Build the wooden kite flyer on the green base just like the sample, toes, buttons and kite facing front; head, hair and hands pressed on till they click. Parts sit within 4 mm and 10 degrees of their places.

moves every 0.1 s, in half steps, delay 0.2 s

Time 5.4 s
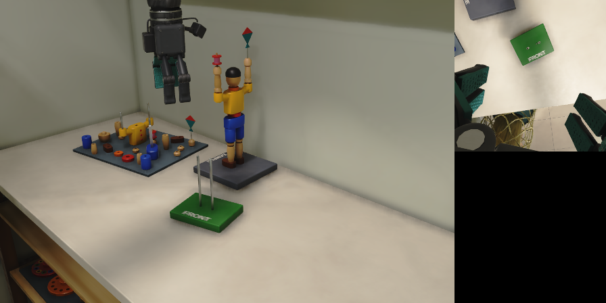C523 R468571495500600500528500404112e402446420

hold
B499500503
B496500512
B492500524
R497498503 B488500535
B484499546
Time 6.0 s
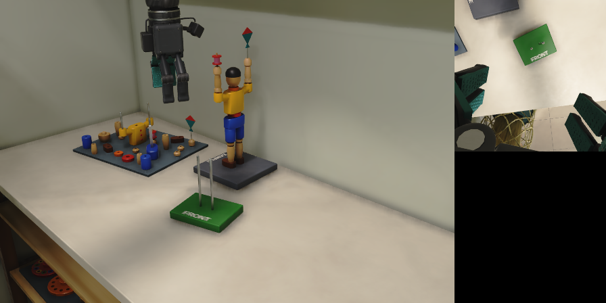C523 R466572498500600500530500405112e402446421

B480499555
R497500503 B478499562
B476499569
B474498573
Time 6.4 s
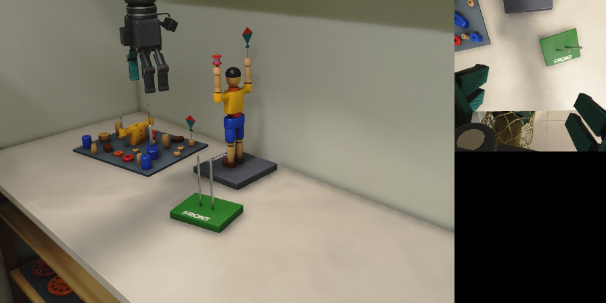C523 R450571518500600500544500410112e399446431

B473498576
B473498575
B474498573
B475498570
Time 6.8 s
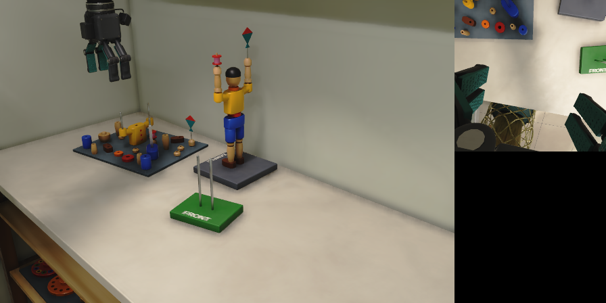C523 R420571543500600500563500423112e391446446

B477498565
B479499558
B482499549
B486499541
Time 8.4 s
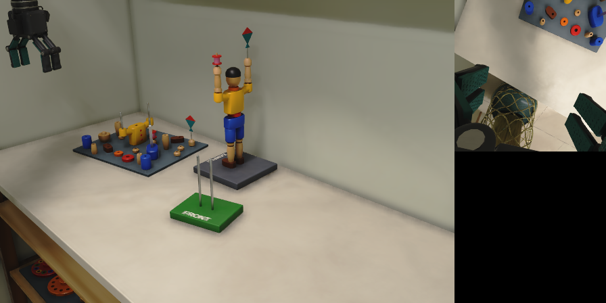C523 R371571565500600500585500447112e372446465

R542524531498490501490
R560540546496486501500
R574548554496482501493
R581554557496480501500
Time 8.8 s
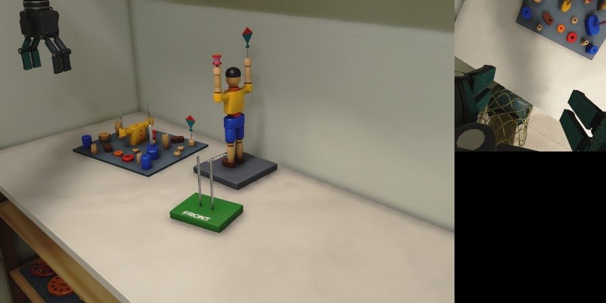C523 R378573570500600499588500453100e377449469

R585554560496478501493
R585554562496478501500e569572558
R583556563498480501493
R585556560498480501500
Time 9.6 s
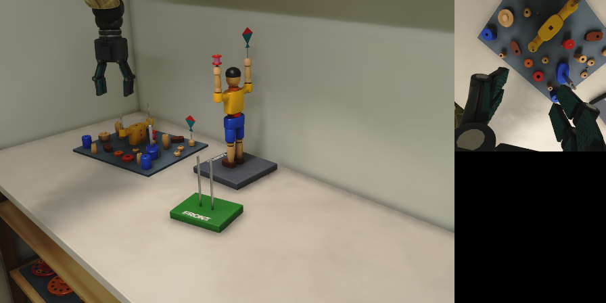C523 R416597597498600491599500483071e404480495

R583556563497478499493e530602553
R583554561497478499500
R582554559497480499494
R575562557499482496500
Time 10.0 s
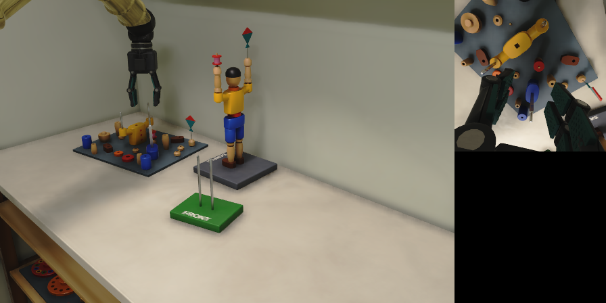C523 R435609610499599487600501500057e412502508

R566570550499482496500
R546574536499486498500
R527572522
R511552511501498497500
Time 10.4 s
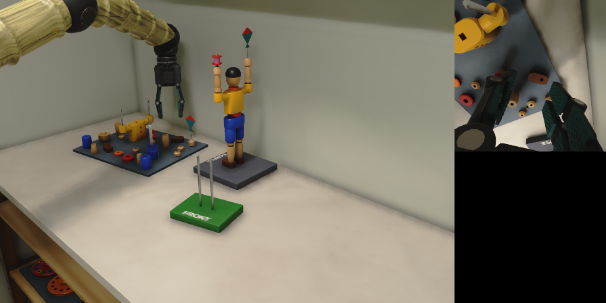C523 R451624621501599484599501514050e413528520

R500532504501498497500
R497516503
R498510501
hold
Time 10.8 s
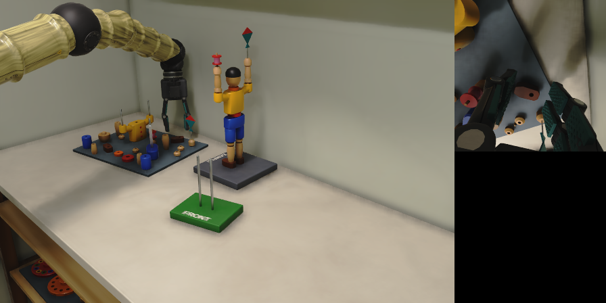C523 R453634623502599484599500516050e412542524

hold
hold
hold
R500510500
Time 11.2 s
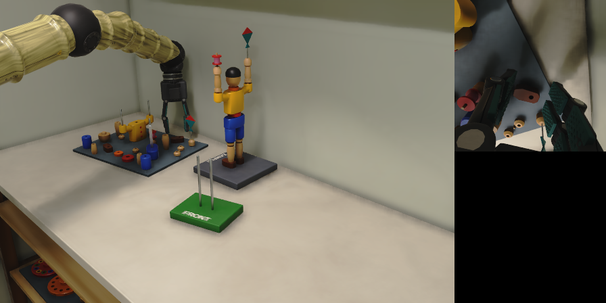C523 R453635623503599484599500516050e412542524

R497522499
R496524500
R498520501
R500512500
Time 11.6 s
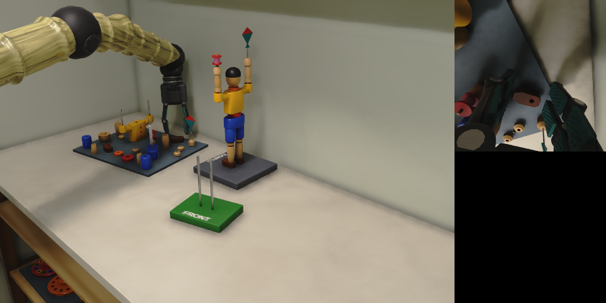C523 R453638623502599484599500516050e412544525

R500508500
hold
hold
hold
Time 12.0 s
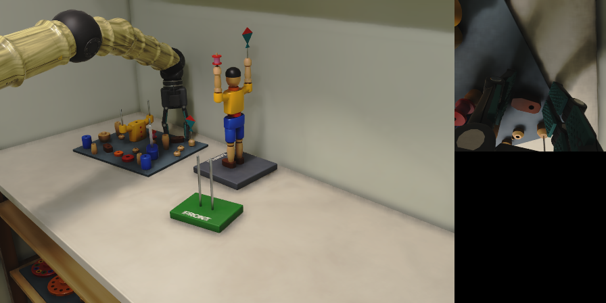C523 R453641623502599484599500516050e412546525

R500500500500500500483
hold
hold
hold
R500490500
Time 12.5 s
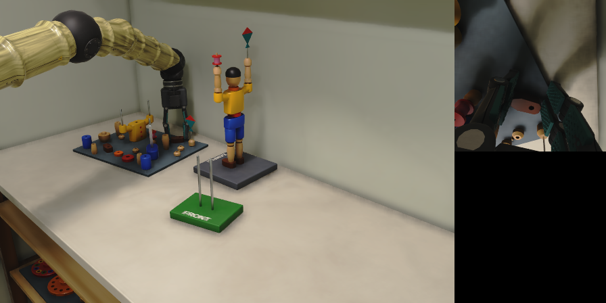C523 R453641623502599484599500516042e412546525

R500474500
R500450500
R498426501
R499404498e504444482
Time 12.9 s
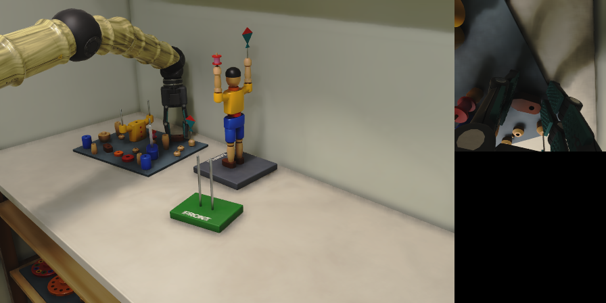C523 R453639623503599484599500516042e412544525

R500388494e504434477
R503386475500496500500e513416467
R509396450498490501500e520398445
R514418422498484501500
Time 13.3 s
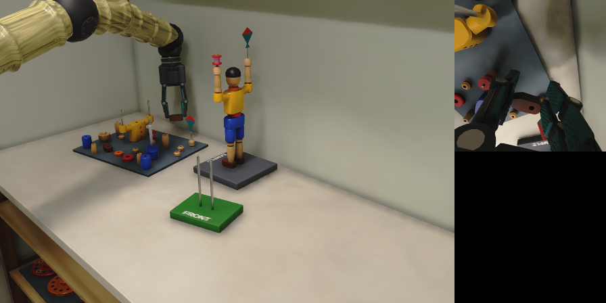C523 R453619623503599485599500516042e413532521

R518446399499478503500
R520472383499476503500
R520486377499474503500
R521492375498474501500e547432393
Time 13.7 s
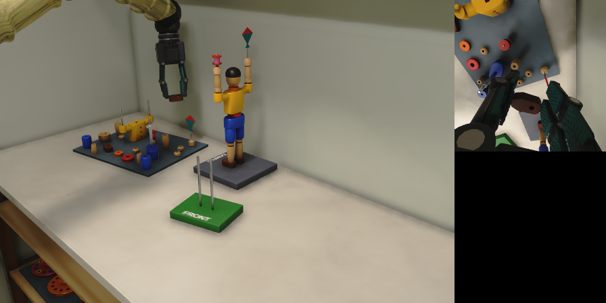C523 R456601607505599485596499528042e419507506

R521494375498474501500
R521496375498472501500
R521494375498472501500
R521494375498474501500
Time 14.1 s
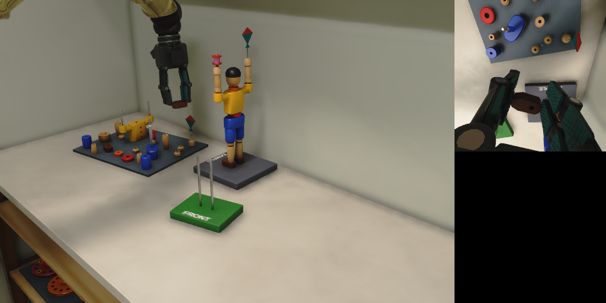C523 R460599579508599487589499546042e428491482

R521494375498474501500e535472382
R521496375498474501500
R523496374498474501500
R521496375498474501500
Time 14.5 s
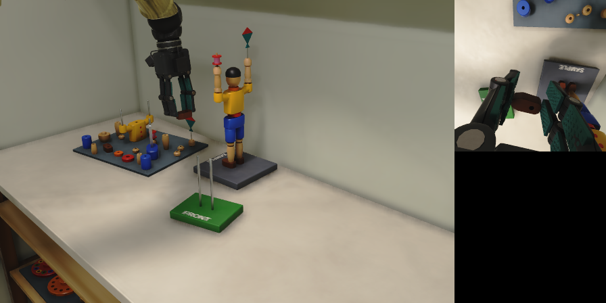C523 R465597552511599489577499564042e435482456

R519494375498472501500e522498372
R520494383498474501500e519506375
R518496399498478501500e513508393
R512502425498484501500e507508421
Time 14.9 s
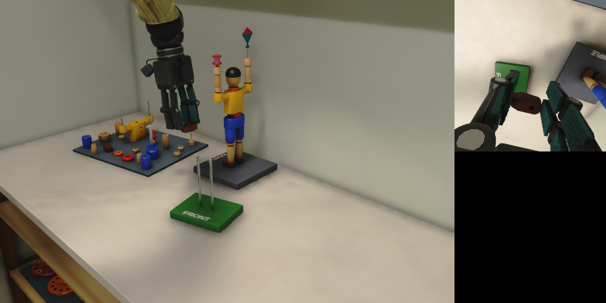C523 R470596524513599491562499578042e440479428

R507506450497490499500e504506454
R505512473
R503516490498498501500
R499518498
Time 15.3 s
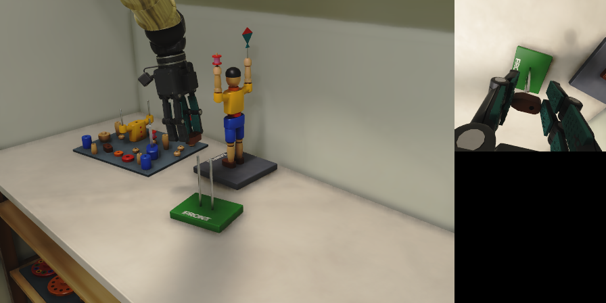C523 R472596507513599493552499585042e442480409

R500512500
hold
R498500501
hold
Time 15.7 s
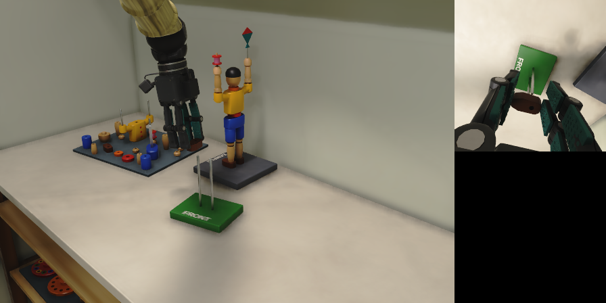C523 R473600506513599492551500586042e443481409

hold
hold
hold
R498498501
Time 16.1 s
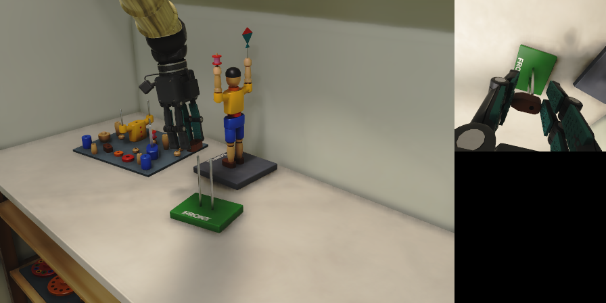C523 R473600506513599492551500586042e443481409

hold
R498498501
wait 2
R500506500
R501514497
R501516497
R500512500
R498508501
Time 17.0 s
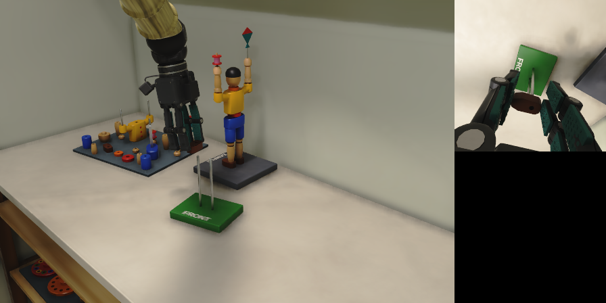C523 R473601505513599492551500586042e443482410

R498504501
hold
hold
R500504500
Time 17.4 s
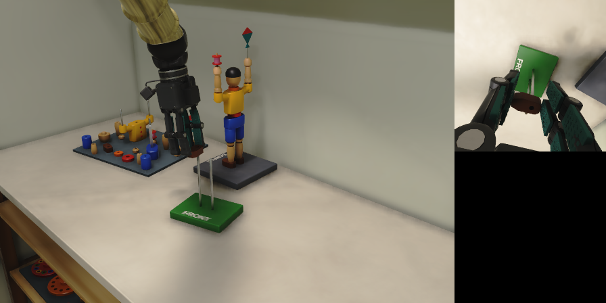C523 R473603505513599492551500586042e444482410

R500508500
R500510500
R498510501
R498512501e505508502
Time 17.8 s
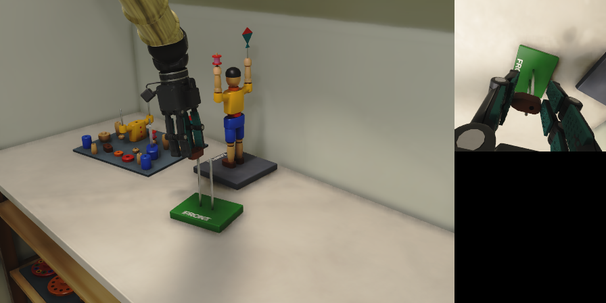C523 R473605505513599492551500586042e444483411

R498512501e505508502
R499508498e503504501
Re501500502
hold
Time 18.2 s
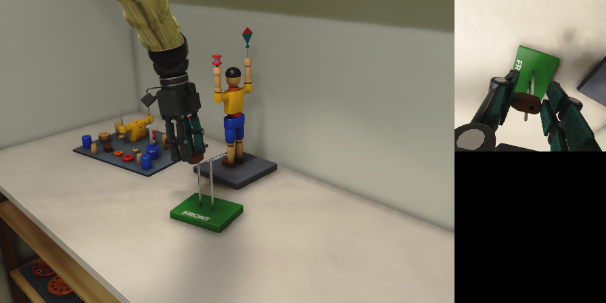C523 R473607505513599492551500586042e445484412

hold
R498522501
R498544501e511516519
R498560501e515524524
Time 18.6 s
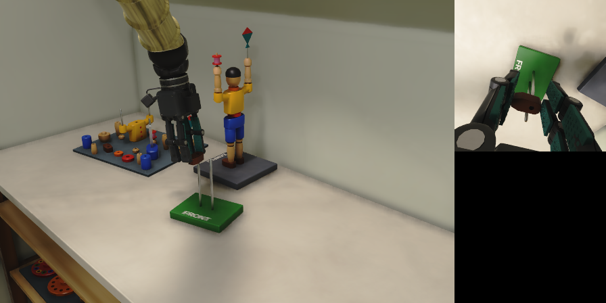C523 R473608505513599492551500586042e445484412

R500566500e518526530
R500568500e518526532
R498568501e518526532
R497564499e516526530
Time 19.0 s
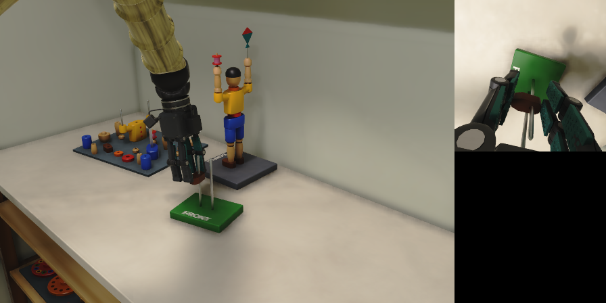C523 R473622505513599492551500586042e448488417

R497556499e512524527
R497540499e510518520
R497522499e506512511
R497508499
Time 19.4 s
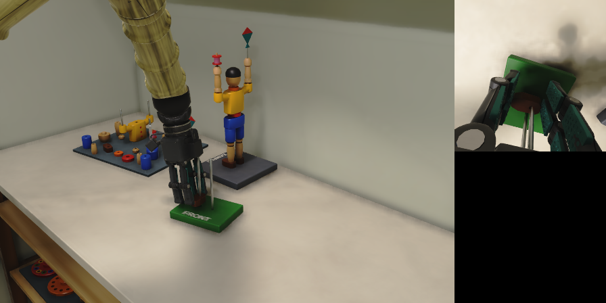C523 R473636505513599492551500586042e452494424

R497502499500500500510
R500500500500500500505
R500498500
hold
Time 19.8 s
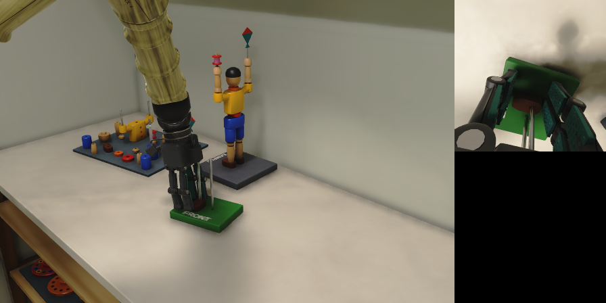C523 R473638505513599492551500586053e453495426

hold
hold
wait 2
R498478501
R498454501
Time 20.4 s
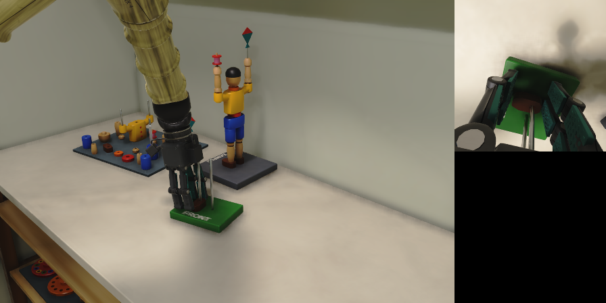C523 R473638505513599492551500586047e453495426

R498428501e485472465
R498412501e481468456
R493410511497498499500e477466468
R483420523497494499500
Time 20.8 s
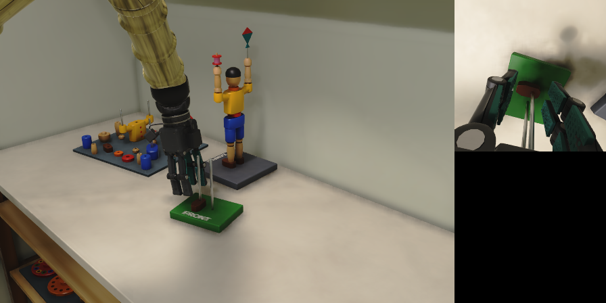C523 R473626505514599493551499586047e450491421

R469440544497486497500
R456464559497482497500
R443492577499476496500e484486572
R436514586499474496500e488496588
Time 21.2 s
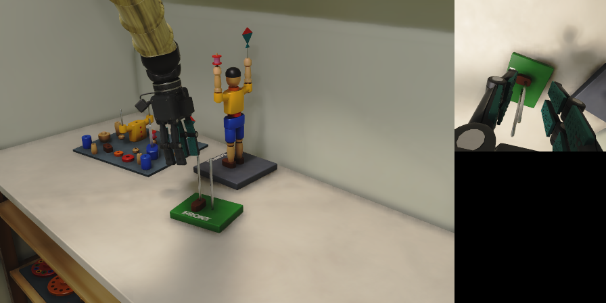C523 R468610512516598492544500590047e445484419

R434524591498472494500e483500598
R431524594500470494500e479502602
R427524596500468496500e475504599
R426522594500468496500e471508599
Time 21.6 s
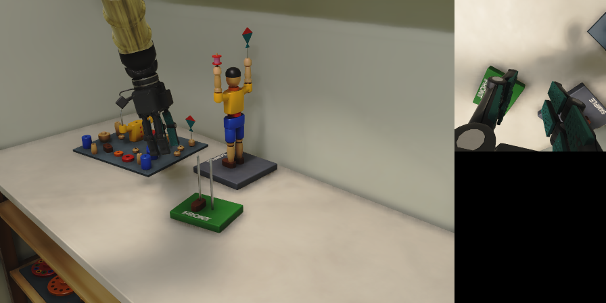C523 R455613531521598494525500597047e441482438

R429524595502470493500e468510597
R430524597502470493500e464512597
R429524595502470493500e459514595
R429524595504470492500e455516592
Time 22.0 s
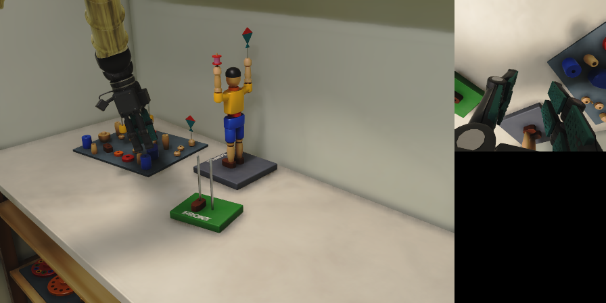C523 R439618553526596499502501600047e435483461

R430524597503468490500e450516589
R431524596505468490500e447518586
R429524595507470489500e444520583
R431522594507470489500e440520580
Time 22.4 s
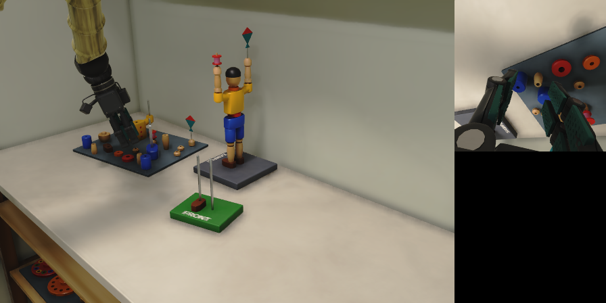C523 R423624574532595506479501598047e425487482

R432522592506470487500e439522576
R437520588508472486500e440522567
R449516570507478491500
R465512549506484493500
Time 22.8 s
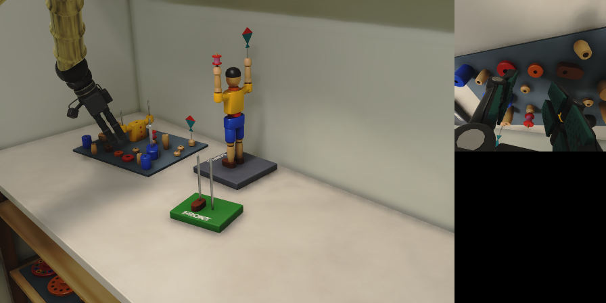C523 R408629595538591517457501591047e412492500

R481512529505490496500
R492516514
R499514503502498499500
R500508500
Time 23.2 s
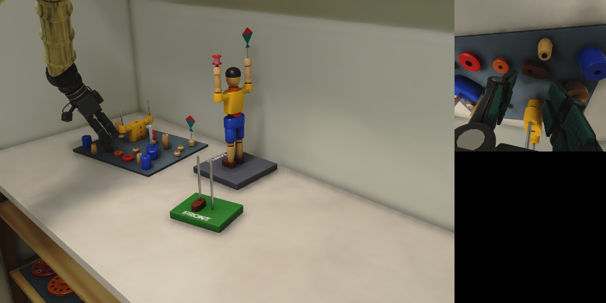C523 R401632604540589524448500586047e403496509

R500502500
hold
hold
hold
hold
